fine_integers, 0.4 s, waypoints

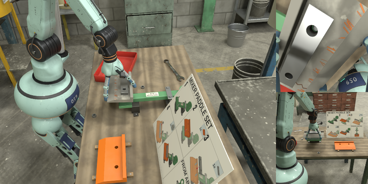R 344 -70 127, 6 2 -100, -95 -31 -6, 142, tips 0 -84 147, 69 44 146, -71 44 146. Base. Camera 683 -880 783, -22 75 -62, 97 24 -4
34402,-6984,12705,-25023,18181,-547,14210,0,-8433,14656,6898,4370,14627,-7061,4415,14635,0,0,0

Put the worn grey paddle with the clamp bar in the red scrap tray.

34415,-6987,15045,-24954,18168,-602,13557,0,-5782,15415,6176,2271,15058,-6358,2281,15107,-2,1,0
